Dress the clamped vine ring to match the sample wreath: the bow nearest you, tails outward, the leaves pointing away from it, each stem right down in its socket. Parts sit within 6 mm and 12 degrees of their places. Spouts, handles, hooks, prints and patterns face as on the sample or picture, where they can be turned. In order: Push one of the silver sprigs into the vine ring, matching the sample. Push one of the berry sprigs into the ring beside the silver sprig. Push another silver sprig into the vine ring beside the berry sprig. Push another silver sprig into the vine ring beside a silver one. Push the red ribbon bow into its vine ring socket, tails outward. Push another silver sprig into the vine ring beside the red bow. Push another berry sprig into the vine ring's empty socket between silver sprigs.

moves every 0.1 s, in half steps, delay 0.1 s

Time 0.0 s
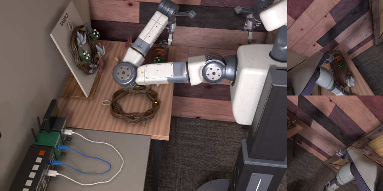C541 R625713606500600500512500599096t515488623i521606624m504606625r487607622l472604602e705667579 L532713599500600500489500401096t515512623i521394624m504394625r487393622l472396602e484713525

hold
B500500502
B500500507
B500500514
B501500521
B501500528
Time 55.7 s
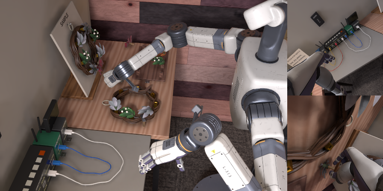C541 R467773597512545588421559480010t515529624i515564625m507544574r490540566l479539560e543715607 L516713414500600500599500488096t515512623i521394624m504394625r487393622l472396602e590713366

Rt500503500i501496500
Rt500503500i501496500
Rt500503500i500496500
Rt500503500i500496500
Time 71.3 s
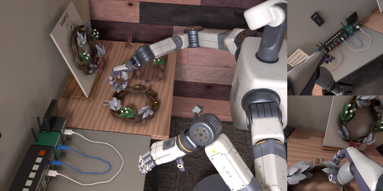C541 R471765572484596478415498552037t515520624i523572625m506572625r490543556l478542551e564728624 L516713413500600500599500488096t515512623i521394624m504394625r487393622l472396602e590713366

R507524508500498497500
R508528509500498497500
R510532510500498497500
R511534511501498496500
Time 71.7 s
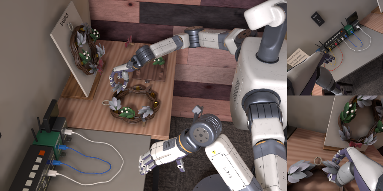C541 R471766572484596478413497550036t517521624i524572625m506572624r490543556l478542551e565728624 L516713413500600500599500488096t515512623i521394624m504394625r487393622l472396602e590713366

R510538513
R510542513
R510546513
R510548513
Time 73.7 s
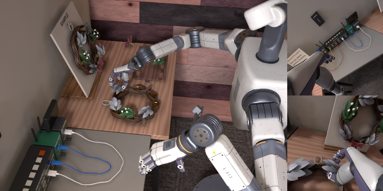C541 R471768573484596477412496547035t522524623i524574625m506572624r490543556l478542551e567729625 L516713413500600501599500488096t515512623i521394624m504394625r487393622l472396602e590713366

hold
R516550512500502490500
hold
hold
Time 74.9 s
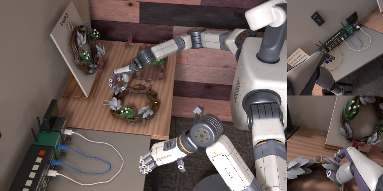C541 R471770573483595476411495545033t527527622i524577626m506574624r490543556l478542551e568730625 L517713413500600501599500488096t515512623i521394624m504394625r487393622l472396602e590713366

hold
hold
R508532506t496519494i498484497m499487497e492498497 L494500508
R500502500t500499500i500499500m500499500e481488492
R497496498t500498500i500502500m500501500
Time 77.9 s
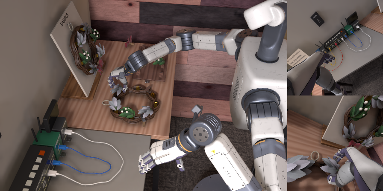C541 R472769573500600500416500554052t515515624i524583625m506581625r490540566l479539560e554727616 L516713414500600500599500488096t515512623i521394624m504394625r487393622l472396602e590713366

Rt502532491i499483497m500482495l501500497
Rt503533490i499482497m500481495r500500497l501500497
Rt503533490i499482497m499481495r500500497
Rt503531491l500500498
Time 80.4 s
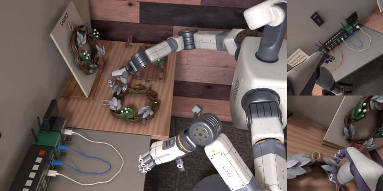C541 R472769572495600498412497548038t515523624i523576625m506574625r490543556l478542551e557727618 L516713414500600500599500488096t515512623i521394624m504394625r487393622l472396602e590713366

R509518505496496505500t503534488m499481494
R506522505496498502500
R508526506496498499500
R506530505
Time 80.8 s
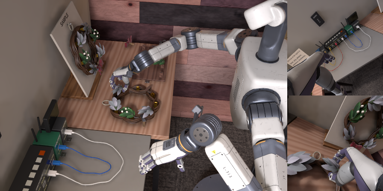C541 R473769572491599496411494545037t516523624i523576625m506574625r490543556l478542551e560728621 L516713413500600500599500488096t515512623i521394624m504394625r487393622l472396602e590713366

R506536505
R506540505
R507542508
R508546509498502496500
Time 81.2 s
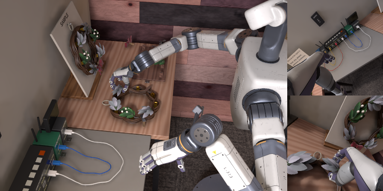C541 R473770572490599495411493544037t516523624i523576625m507574624r490543556l478542551e561728621 L516713413500600500599500488096t515512623i521394624m504394625r487393622l472396602e590713366

R510548510
hold
R495504503500500500500
hold
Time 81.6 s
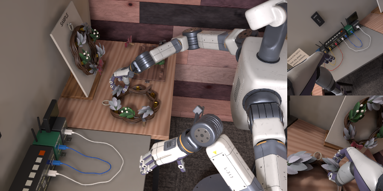C541 R473770572488599494411492544037t518524623i524576625m507574624r490543556l478542551e562729621 L517713413500600500599500488096t515512623i521394624m504394625r487393622l472396602e590713366

hold
hold
R499506502
hold
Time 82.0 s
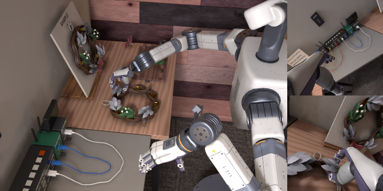C541 R472770572488599494411492544037t516522624i523575625m506573625r490543556l478542551e562729621 L516713414500600500599500488096t515512623i521394624m504394625r487393622l472396602e590713366

R500508503500500497500t503539484i499481495m500481493
R502514507497498495500t504542482i499480495m500480493
R506520512496498492500i499479495
R509526515496496492500t504542482
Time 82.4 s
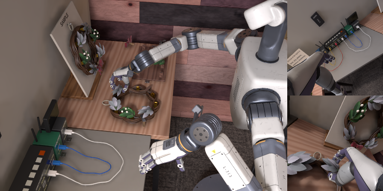C541 R472770573490599493410494544037t517523624i524575625m507573625r490543556l478542551e562729621 L516713413500600500599500488096t515512623i521394624m504394625r487393622l472396602e590713366

R510530513
R510536513500496497500m498479492
R512542514
R512548514501498496500
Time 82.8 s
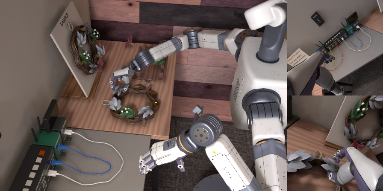C541 R473771573490599491409495541036t519524624i525576625m507573624r490543556l478542551e563728622 L516713413500600500599500488096t515512623i521394624m504394625r487393622l472396602e590713366

R512552514
R512558514
R512560514
R512556514
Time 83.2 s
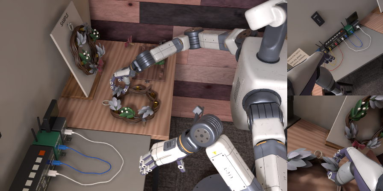C541 R473772573489599491408493540036t521525623i525577625m507574624r490543556l478542551e564729623 L517713413500600501599500488096t515512623i521394624m504394625r487393622l472396602e590713366

hold
hold
R504526508t499528490i498483497m499484496
R499504502t499509498i499495499m500495499
R497500500t500499500i500501500m500501500
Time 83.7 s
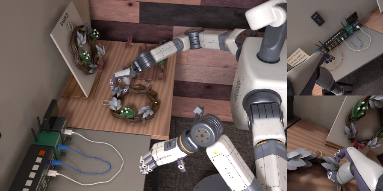C541 R473772573489599491409493540036t521525623i525577625m507574624r490543556l478542551e564729623 L517713413500600501599500488096t515512623i521394624m504394625r487393622l472396602e590713366

Rt500497500i500503500m500503500
R502502501500500497500t500495500i500505500m500505500
R500500500t497480500i500518499m500519500r500499502l500499501e498490503
R500484500t495475500i499521499m499524500r500498506l501498505
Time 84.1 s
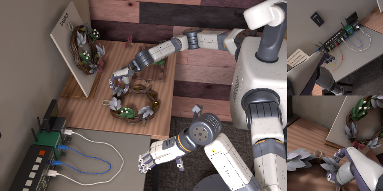C541 R473772573492599491409496540045t521520623i525581625m507578624r490543556l478542551e563729622 L516713414500600500599500488096t515512623i521394624m504394625r487393622l472396602e590713366

R499466502t495483500i499513499m499516500r500498504l500498504
R500452500t497494500i499499500m499502500r500498506l501499506
R500452500t498501501m500495501r500499505
R500468500l501500504
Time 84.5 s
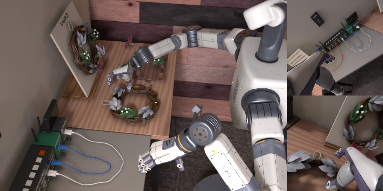C541 R473767573493599491409497540085t516499624i524598625m506598625r490541561l478540555e562726623 L516713414500600500599500488096t515512623i521394624m504394625r487393622l472396602e590713366

Rt500501500l500500502
Rr500500501
Rr500500501
R500500500
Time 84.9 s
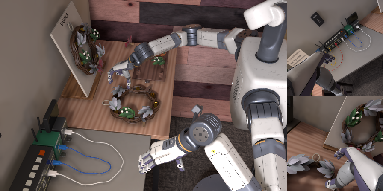C541 R473762573493599491408497540079t515500624i523594625m506594626r490540566l478539559e561725623 L516713414500600500599500488096t515512623i521394624m504394625r487393622l472396602e590713366

R500494513503500500500t500512500i500487500m500488500
R498486534507500498500t500513500
R497484572513502493500t500513500i500487500m500488500
R497490607524502486500t499500500i500499500m500497500
R495500636532504482500t500510499i500494500m500494499r500500499l500500499e515468522
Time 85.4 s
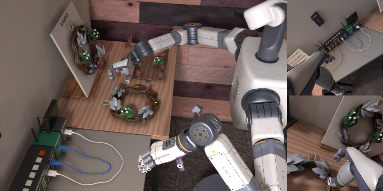C541 R473761579494600495409497540055t515512624i523581625m506582626r490540566l479539559e562723625 L516713414500600500599500488096t515512623i521394624m504394625r487393622l472396602e590713366

R494510646536504480500t500503500m500495500r500500501l500499500e511468519
R493514650536504480500t500504500m500495500r500500501
R495516649539504480500t500508499i500495499m500495499r499500500l501500500 L500502500
R495516652539504480500t502525495i499488498m500488497r500500497l501501498
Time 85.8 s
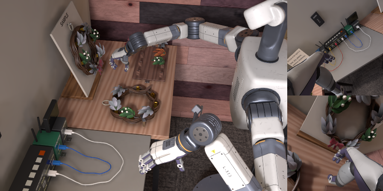C541 R472762606507598516409499542045t515517624i523576625m506576625r490540566l478539559e565717628 L516713414500600500599500488096t515512623i521394624m504394625r487393622l472396602e590713366

R495520652539504480500t500505499i500497500m500497499r500500499l501500500
R494520653538502481500t500493501i500504501m500504501r500500501l500500501e496490499
R493520650539502483500e489492494
R495520649539502483500e482496488
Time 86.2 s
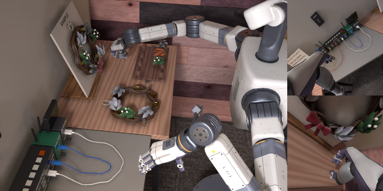C541 R472765635520590539410501544030t515527623i523571625m506571624r490540565l479539559e564716628 L516713414500600500599500488096t515512623i521394624m504394625r487393622l472396602e590713366

R495524649539502483500e472502480
R495526642536502483500
R497530630535502484500
R498530606527502488500
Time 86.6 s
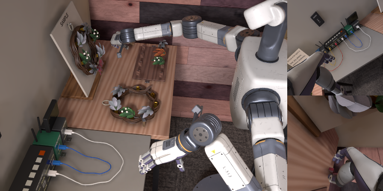C541 R472768664531575558411501546042t515519624i523575625m506575625r490540566l479539559e560715625 L516713414500600500599500488096t515512623i521394624m504394625r487393622l472396602e590713366

R499532576518500494500
R501526544
R499518520
R499506504
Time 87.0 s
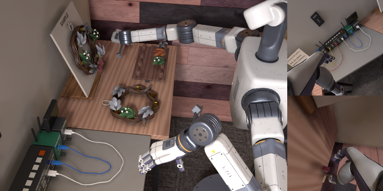C541 R472773680536565567412500547042t515519624i523575625m506575625r490540566l479539559e554718619 L516713414500600500599500488096t515512623i521394624m504394625r487393622l472396602e590713366

hold
hold
R505508509499498502500t500505500i500495500m500495500
R511518519496498502500
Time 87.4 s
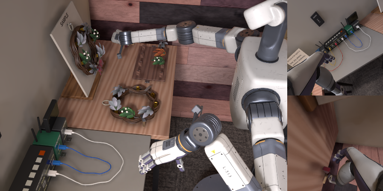C541 R472774681535565567411500546042t515519624i523575625m506575625r490540566l479539559e554719619 L516713414500600500599500488096t515512623i521394624m504394625r487393622l472396602e590713366

R517526526494496501500m500495500
R515528527494496501500t500503500i500495500m500495500
R514526524t500503500m500495500
R509522520i500495500m500495500
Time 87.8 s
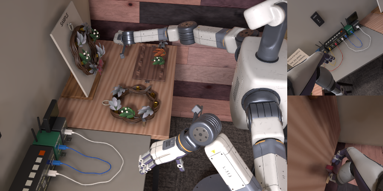C541 R474778685533567566410501544030t515524624i523569625m506568625r490540566l479539559e556720620 L516713414500600500599500488096t515512623i521394624m504394625r487393622l472396602e590713366

R506514512t500503500i500495500m500495500
Rt500503500i500495500m500495500
Rt499503500i500495500m500495500
Rt499504500i500495500m500495500
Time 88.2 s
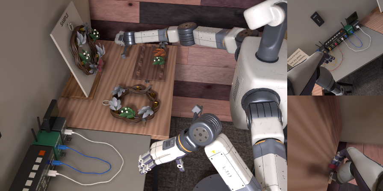C541 R475780688533567566410500544020t516527624i523563625m506562625r490540566l479539559e556721620 L516713414500600500599500488096t515512623i521394624m504394625r487393622l472396602e590713366

Rt500504500i500495500m500495500
Rt500504500i500495500m500495500
Rt500499500m500499500
Rt501504499i500498499m500498499r500500499
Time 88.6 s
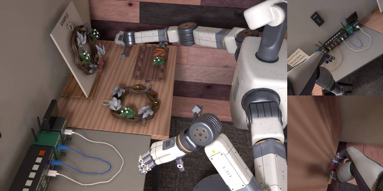C541 R475780687533567566410500544013t515530625i524558626m506558626r490540566l479539559e556721620 L516713414500600500599500488096t515512623i521394624m504394625r487393622l472396602e590713366

Rt501509498i499497499m500497498r500500497l500500498
Rt501513496i499497498m500496497l501500497
Rt501512497i499496498r500500497
R501490493500500503500t501512497i499494498m499494498r500500497l501501497
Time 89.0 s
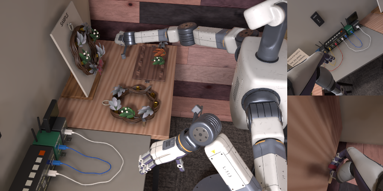C541 R475780687533567566410500544011t515532624i523558625m507558625r490540564l479539557e556721620 L516713414500600500599500488096t515512623i521394624m504394625r487393622l472396602e590713366

R501472480498500506500t501510497i499493498r500500497
R502458458495500516500r500500497l500500498
R505456433492498529500r500500497l500500498e567478561
R509460408489498540500e577478561
